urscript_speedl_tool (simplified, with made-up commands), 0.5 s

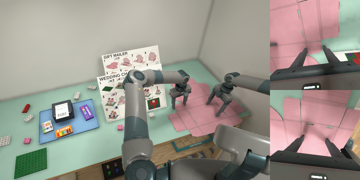R 513 970 808, -19 98 -6, 32 0 -95, 96. L 290 966 839, 10 100 3, -94 10 -31, 72. Base. Camera 987, -1 70 72, 100 1 0

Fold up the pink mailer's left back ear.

right: speedl(in_tool([0.000, 0.000, 0.000, 0.00, 0.00, 0.00]), a=5)
right: rq_move(64)
left: speedl(in_tool([0.000, -0.024, 0.006, 0.00, 0.00, 0.00]), a=5)
left: rq_move(114)
set_base([0.000, 0.000, 0.000])
